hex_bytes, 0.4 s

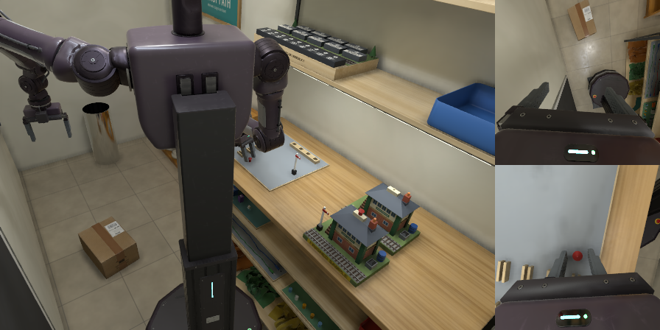R 58 909 1302, 26 94 -22, -64 0 -77, 40. L -688 699 1084, 0 100 0, 95 0 31, 110. Base. Camera 941, 3 59 81, 100 -5 0

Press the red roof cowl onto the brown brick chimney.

7EA7FE8417FD80C802A3F800800800800800800000800800800
